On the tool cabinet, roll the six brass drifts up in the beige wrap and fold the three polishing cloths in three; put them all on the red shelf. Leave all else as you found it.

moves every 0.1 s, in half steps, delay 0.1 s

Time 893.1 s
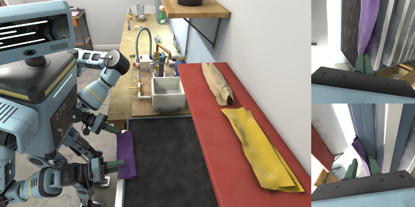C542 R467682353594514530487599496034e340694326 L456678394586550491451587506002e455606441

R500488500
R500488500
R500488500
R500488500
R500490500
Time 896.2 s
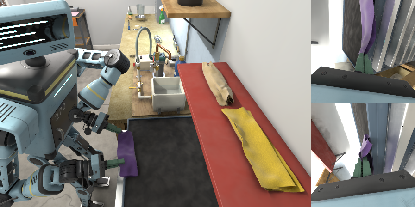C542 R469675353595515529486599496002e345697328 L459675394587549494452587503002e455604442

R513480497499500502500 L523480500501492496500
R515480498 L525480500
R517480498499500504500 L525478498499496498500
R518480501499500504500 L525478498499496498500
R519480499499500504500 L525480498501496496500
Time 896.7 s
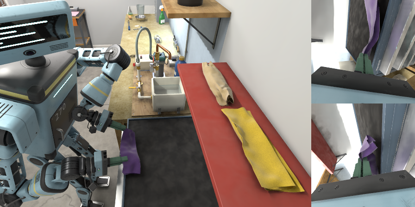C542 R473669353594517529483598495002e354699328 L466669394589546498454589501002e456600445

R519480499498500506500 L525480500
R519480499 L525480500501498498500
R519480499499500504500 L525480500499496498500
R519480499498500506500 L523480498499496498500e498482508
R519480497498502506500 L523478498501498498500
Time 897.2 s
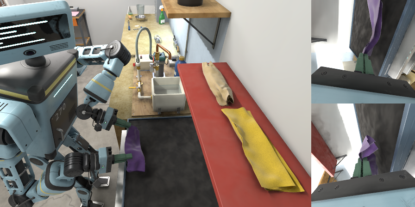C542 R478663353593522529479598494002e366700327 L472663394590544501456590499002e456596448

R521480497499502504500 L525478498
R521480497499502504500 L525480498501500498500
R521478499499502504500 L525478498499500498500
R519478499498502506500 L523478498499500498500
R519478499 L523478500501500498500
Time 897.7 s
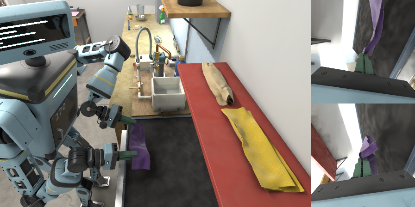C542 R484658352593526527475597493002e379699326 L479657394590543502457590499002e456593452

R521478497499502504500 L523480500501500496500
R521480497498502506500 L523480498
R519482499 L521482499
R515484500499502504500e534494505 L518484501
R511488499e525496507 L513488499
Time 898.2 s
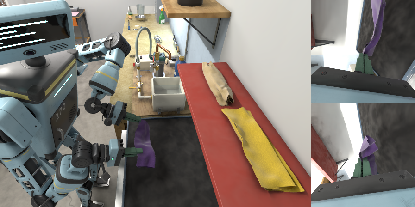C542 R489652352592530525471595493002e391696326 L485652394591541502459591500002e456590455

R508492500 L509490498501500498500
R504496499
hold
hold
hold
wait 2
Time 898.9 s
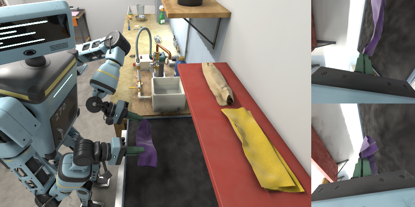C542 R490651352592530525471595493002e393696326 L486651393591541502459591500002e455589455

hold
R504490499499500502500 L506488500
R510476501 L512476501
R516464500499502502500 L516466500e493476513
R519460499 L518460501498500499500
R521454499 L521454499
R521454499499500502500e560472499 L521454499501500498500
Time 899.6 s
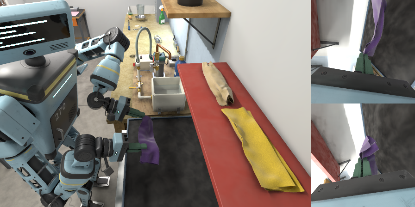C542 R493643351592532524469595492002e405690325 L490643393591541502459591499002e454584459

R521452499e562468502 L521450499
R521452499499502502500e558464499 L523450500
R521450499498502501500e554460498 L523450500
R523450500e552458499 L521452499499500498500
R521450499499500502500 L521452499
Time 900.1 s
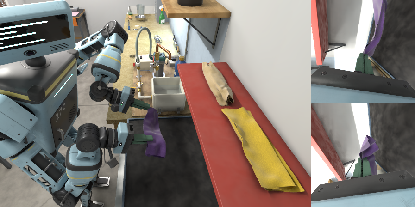C542 R499630351591533523468594491002e420681325 L496630393592540502460592499002e452578463

R519450499e543452485 L519450499
R519450499e537448469 L518448501
R517450498e533444463 L516450500
R513450499e528442464 L515450498
R513446499500500500500e526440465 L513448499501500498500
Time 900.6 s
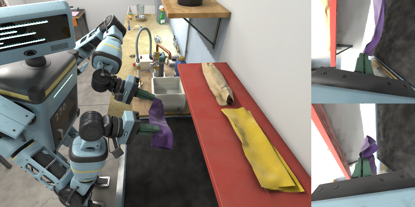C542 R504616351591534523467594491002e430667317 L500616393592539502461592499002e449574467

R513448499e523440469 L511448499
R511448499 L511448499
R511448499 L511448499
R511448499e523448492 L511448499e486480505
R511446499e517442482 L510448501501500498500e485480502
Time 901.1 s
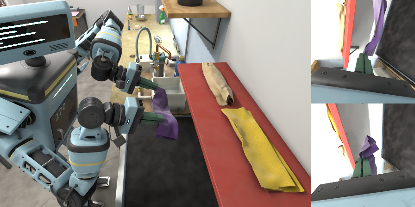C542 R507602351591535523467594491002e437652313 L503602393592539502461592499002e446569468

R509446498e517444490 L511448499e487484501
R511448499 L511448499e489486503
R513448499 L511448499e490488499
R513448499 L513448499e491490496
R512450501e513448497 L513452499499500498500e491490496
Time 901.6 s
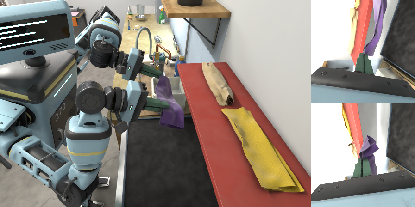C542 R510587351591535523467594491002e442638313 L506587393592538502462592499002e443565468

R516448500e505442489 L516450500e491490496
R521448497e507444498 L521450499e491492494
R529458499 L529458499
R537464501 L537464501501500498500
R543468501 L545470504
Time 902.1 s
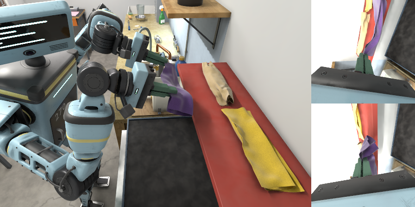C542 R516574351591535523466594491002e444624314 L512575393593537502463593499002e442564465

R548476500 L547478502501500496500
R549486501 L549486501
R551490503 L551490501
R553498504 L553498504499500498500
R553504504e510488525 L553504504
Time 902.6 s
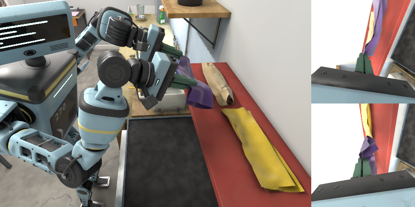C542 R530569351591535523466594491002e447617319 L526570393593536502464593499002e444568460

R545506502 L547506504
R539506502 L539506502501502498500
R529504501 L529504501
R518502501 L520502501501500498500
R508500502 L510502501
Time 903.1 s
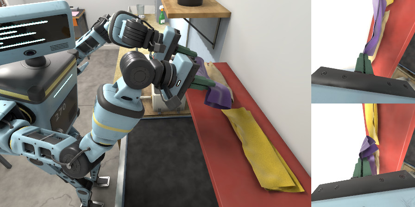C542 R541570352591535523467594491002e448615323 L537571394594535501465594499002e447573457

R502500501
hold
R500500500
hold
hold
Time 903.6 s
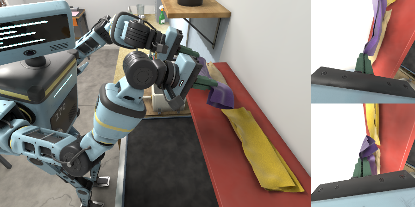C542 R541570352591534523467594491002e448615323 L537572394594534501466594499002e447573457

hold
R500504500 L500504500
R500510500501500502500 L501508498e498498501
R502514499 L502514499e499496498
R502514499 L501514498e502500501
R501516498499500502500 L501516498
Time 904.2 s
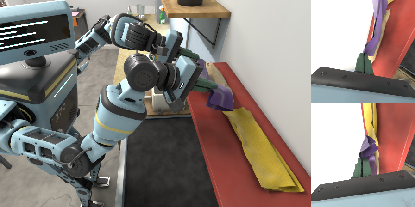C542 R542573352591535523466594492002e448616323 L538574394594534501466594499002e447573457

R498520499 L501518498
R498522499501500504500 L499522498501500502500
R496518499 L496518499501500504500
R492516500499500504500 L494516500
R490518499 L490518499499500504500
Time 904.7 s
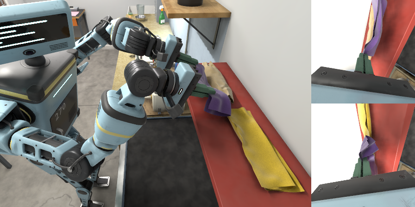C542 R541578352590538523463593491002e447620321 L537579393593536502464593499002e448574458

R490514499499500504500 L487516501499500504500
R488516499 L487514501501500504500
R487514501499500504500e499518498 L488514499501500504500
R488514499 L486514498499500504500
R487514501499500502500 L486514498499500504500
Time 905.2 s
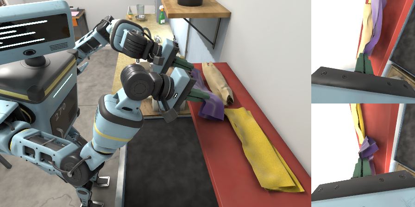C542 R537582352589540522461591491002e447623320 L533584393592539501461592499002e449574460

R486512498499500502500 L485510500501500504500
R486514498499500504500 L485514500501500504500
R486514498498500506500 L488514499501500504500
R485514500498500506500 L488514499499498504500
R486512498499500504500 L486514498499500504500e497494503
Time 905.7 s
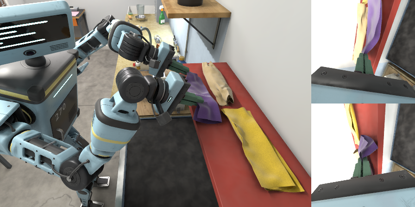C542 R533586351587543522458590490002e446626318 L530587393590543502457590499002e449574462

R488512499499500504500 L486512498501500504500
R490510499499500504500 L490508499501500504500
R492506500 L492508498
R494506500499500502500 L496508501499500502500
hold
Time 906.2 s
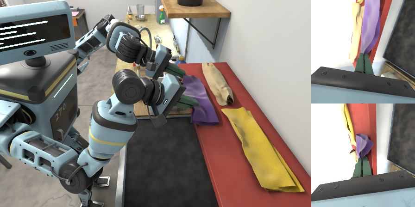C542 R531588351586546521456589489002e445628317 L527589393589545502455589499002e449573462

L498500499
hold
hold
hold
R504500499 L504500499
R507502498 L507502498
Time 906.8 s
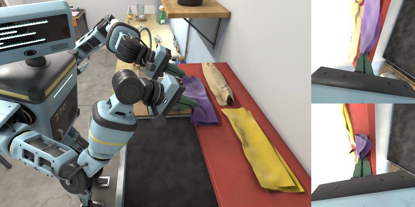C542 R531588351586546521455589489002e445627317 L527589393589545502455589499002e449573462

R509502496 L507502498
R509502496 L509502496499500502500
R509500496 L509502496
R512502495499500502500 L509504496
R512502495 L509502498
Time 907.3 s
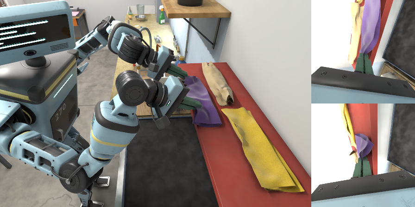C542 R534589350586546521455589489002e446627317 L529590392589546502454589499002e449575460

R509502496 L509502498
R509502498 L509502498
R507502498 L507502498
R505502497 L505502497
R502500499500498500500 L502500499499500502500
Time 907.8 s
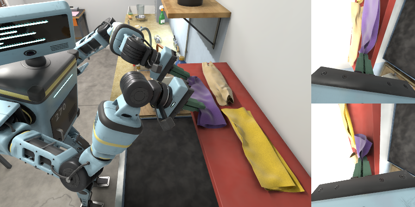C542 R536589349586547521455588489002e446626317 L531591391589546502454589499002e449576459

R502500499
L500500500
R500500500
R500500500500500500514 L500500500500500500514
R500500500500500500513 L500500500500500500513
hold
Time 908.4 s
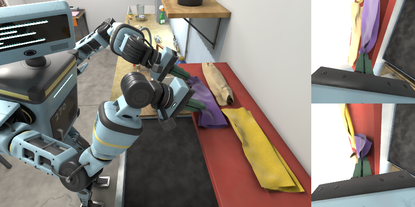C542 R536589349586547522455588489011e446626317 L532591391588547501453588499012e450576459

hold
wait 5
R494500498 L496500499
R490498499 L492498500
R485498496 L488496499
R483498495499502502500 L487496501
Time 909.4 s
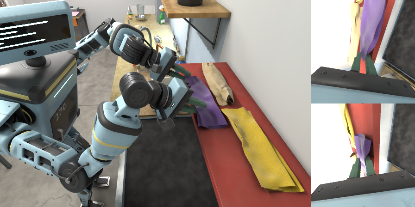C542 R535589349586546522455589489015e445626316 L530590391588547501453588499015e449575459

R480496497e498504499 L485498500
R480496497 L484496500
R478496496 L484496500
R479496494 L486498498502502501500
R480496497 L486496498
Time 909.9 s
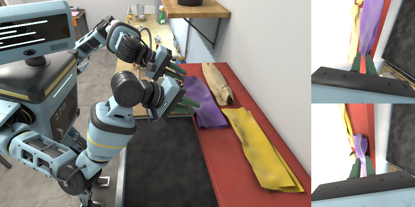C542 R529588348586547521454588489015e444627315 L526590391588547501453588499015e448574461

R484498498 L487496501
R488498499 L492498500
R492498498 L494498498
R496500499
R498500499
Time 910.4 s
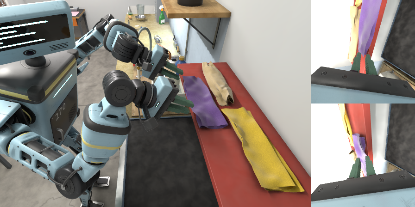C542 R526587347586547521454588489015e444628313 L524589391588547501453588500015e448573461

hold
hold
R499492498506504502540 L491502504499500502523
R495486497513508506540 L480504507499498504500
R493480496519512507540 L470504511500498506500e492486514
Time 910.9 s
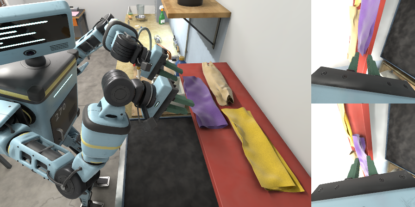C542 R525586346585548521452588494036e444627314 L522589391588548501452588499038e448572463

R491476496523514508540 L466506512500500508500
R494474498525516509529 L463508515499500510500
R497478503527516509500e502474501 L460512516499500512500
R500484506527518507500 L464518517501498513500
R502490507527518507500 L469524517501498513500
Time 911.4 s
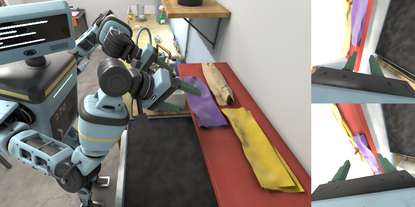C542 R524580347584550520447582522080e445621315 L512592395583556502444583499038e447570468

R506494510525518507500e504490509 L473530518498498514500
R506496508525520507500e498486499 L476534519498498514500
R504496507525520507500e499490502 L476538519500498515500
R504498507525520507500e501490502 L479538517500500515500
R506500510525520507500e502490501 L481538516500500515500
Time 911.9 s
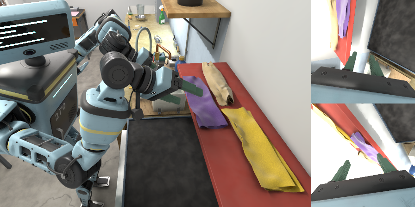C542 R525579349584551518448571548080e446619317 L505600400576565502435576498038e448570473

R506496510526520505500e503492505 L483536518498498514500
R505498512526520505500e505496514 L483538518498498514500
R507500514525520507500e503492511 L483538518501498513500
R509500515525520507500e501488504 L482538520501498513500
R509502513525520507500e502490507 L483540518499498512500
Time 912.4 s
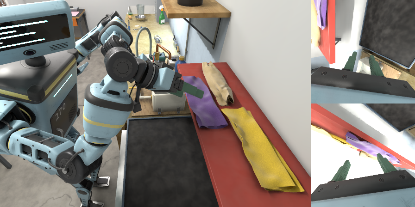C542 R527579352584552514457551575080e447616319 L500612405566575503425566496038e451575479

R507500512526520505500e502490507 L483536518498500514500
R507500512526520505500e501488504 L481536518500500515500
R507502512525520507500e502490509 L481538518501498513500
R507502512527518507500e502490509 L481538518499498512500
R507502512527518507500e501488504 L481536518498498514500
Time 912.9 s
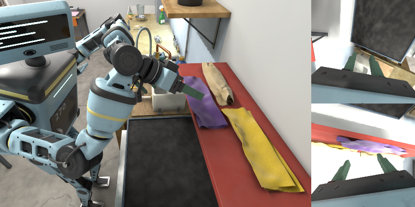C542 R529579356583554511470527591080e447613321 L495622410557582503418557495038e452579484

R508504510525520507500e502490509 L483536518500498515500
R509504515524520504500e506496518 L481538516501500513500
R513506520522520504500e504492516 L481534516499500512500
R526520528517518505500e504492516 L483534516499498512500
R533524533514514502500 L488526513499498510500
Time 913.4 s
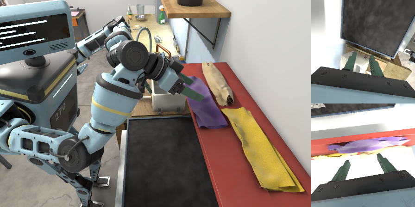C542 R533582361582556508487506599080e448610325 L490632414546589503412546493038e454583489

R530522529508512500500 L491520510500500508500
R522520518506510500500 L492516508
R510510509 L495508503499500502500
hold
hold
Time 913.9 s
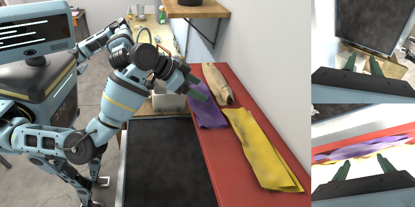C542 R537585365583556505494500600080e449611329 L488635416543590503410543493038e455585491

hold
R502504501
R502508499
R501510496
R501512496
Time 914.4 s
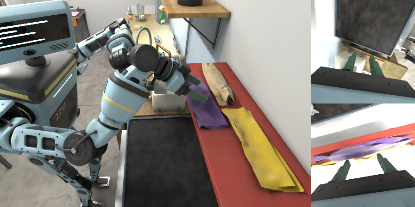C542 R538587365583556505493500600080e449612328 L488635416542590503410543493038e455585491

R501514496
R501514496
R501510498499498502500
R501506498
R501502498500500500500
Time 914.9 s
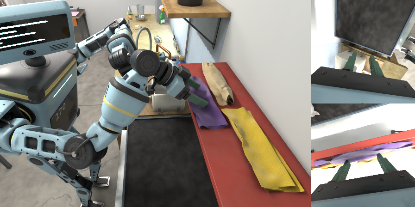C542 R538590364582556506492500600080e449614327 L488635416543590503410543493038e455585491

hold
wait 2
R500502500
R500504500
R500504500
R500504500
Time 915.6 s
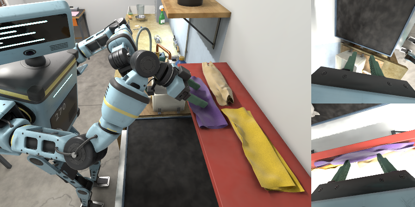C542 R538590364583556506493500600080e449615327 L488635416543590503410543493038e455585491

R500504500
hold
R500502500
R500504500
hold
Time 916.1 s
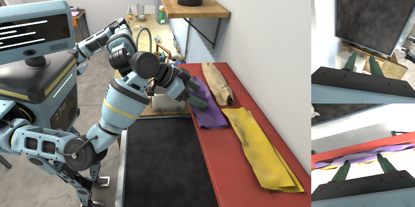C542 R538591364583556506493500600080e449616327 L488635416543590503410543493038e455585491

R500502500
R499502502
R499504502
R500504500
R500506500
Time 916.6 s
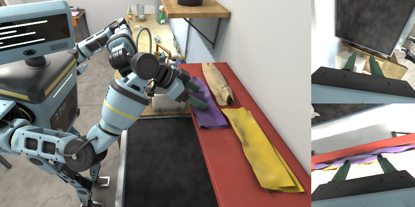C542 R538592364583556506493500600080e449616327 L488635416543590503410543493038e455585491

R500500500
hold
hold
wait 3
R501500496
R503502490500502500500
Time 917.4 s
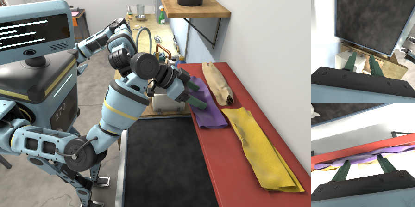C542 R538592364583556506493500600080e449616326 L488635416543590503410543493038e455585491

R503502480500504500500
R503502474500504500500
R504502468500504500500
R505502466500504500500
R503502466499506502500
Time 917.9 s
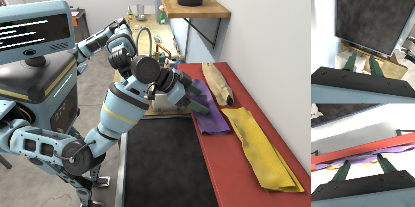C542 R539592357583556503496500600080e448616323 L488635416543590503410543493038e455585491

R503502466499506502500
R505502466500506500500
R505502466500506500500
R503502466
R503502466
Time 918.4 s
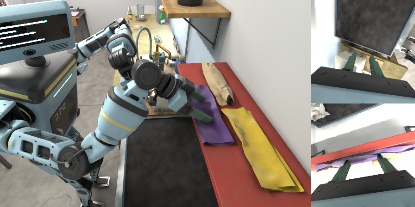C542 R540592348583556499501500600080e447616320 L488635416543590503410543493038e455585491

R505502466500502500500
R504502468
R502502468
R503502466
R505502466
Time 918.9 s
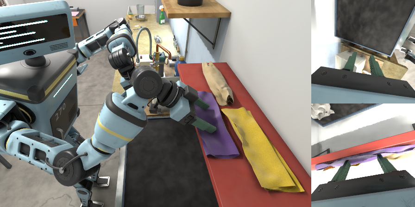C542 R540592339583556499502500600080e445616316 L488635416543590503410543493038e455585491

R504502468
R502502468
R502502468
R505502466
R505502466
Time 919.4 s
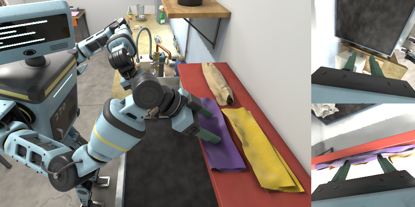C542 R541592331583556499502500600080e444616312 L488635416543590503410543493038e455585491

R503502466
R503502466
R503502466
R504502468
R504502468
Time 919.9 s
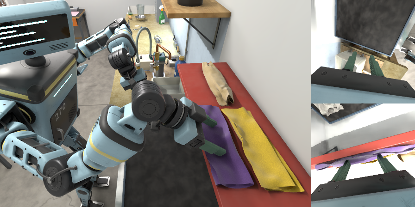C542 R542592322583556499502500600080e442615309 L488635416543590503410543493038e455585491

R503502466
R503502466
R503502466
R504502468
R503502472
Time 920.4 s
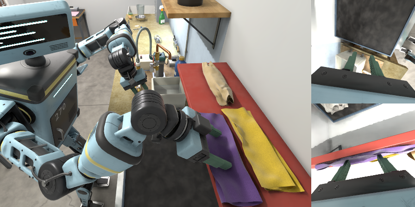C542 R543592313583556499502500600080e440614307 L488635416543590503410543493038e455585491

R504502478
R502502484
R501502490
R502502494
hold
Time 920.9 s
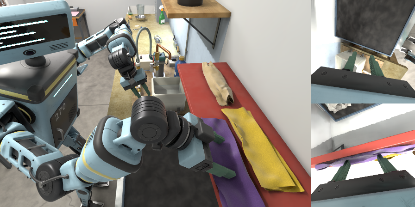C542 R543592309583556499502500600080e440613306 L488635416543590503410543493038e455585491

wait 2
R501502498
R502502492
R504502486499498502500
R505502481
R504502478
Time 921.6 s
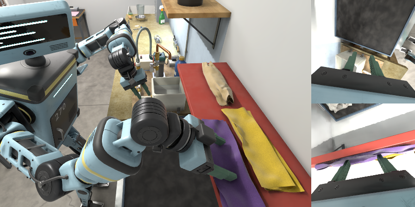C542 R543592307583556499501500600080e440612306 L488635416543590503410543493038e455585491

R505502474
R504502476500498500500
R504502478
R505502483
R504502486
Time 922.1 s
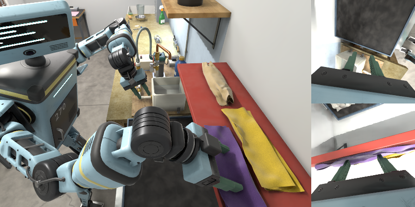C542 R544592301583556500500500600080e439610305 L488635416543590503410543493038e455585491

R502502492
hold
hold
R496480499498500499460
R487460501499500498490
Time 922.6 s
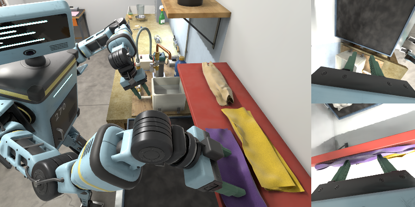C542 R544591300583556500500500600079e439609305 L488635416543590503410543493038e455585491

R461456506500500500465
R434470507499502504500
R415482507500502506500
R409492509502502509500
R408508511501502511500
